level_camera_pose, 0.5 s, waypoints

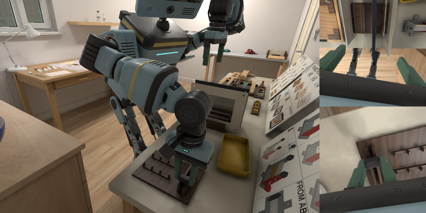R 79 373 356, -1 100 0, -85 -1 52, 31. L 235 133 781, 0 100 0, -69 0 -72, 110. Base. Camera 421, 1 42 91, 100 -3 0
R520593339499600500415499552031 L559533445500600500431500428110 B500500500

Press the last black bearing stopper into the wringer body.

R520580340499600500415499552000
